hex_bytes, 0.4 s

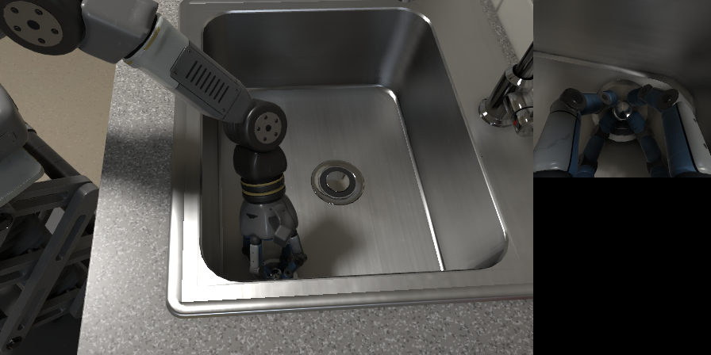R 32 683 265, 15 80 -59, -83 42 36, 18, tips 0 -15 122, 17 0 122, 0 16 122, -15 0 121. Camera 709, 2 85 53, 100 -3 0

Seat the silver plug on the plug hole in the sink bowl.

81D79D7398008007FFF8F8007F081182C80081480081080C7EC800809
